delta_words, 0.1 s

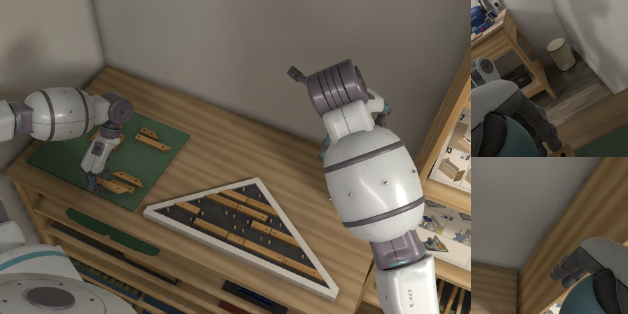R 266 823 728, 0 100 0, 78 0 62, 119, tips 21 -14 152, 30 130 154, 6 130 155. L -378 1331 976, -1 100 0, 37 0 93, 19, tips 21 -37 153, 34 -76 155, 9 -77 155. Base. Camera 1391, 3 78 63, 100 -3 0

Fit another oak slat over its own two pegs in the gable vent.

R right 0 L right 14 up 16 near 5 ccw 9 close 15t500496499i499502499m500501499 B500500500
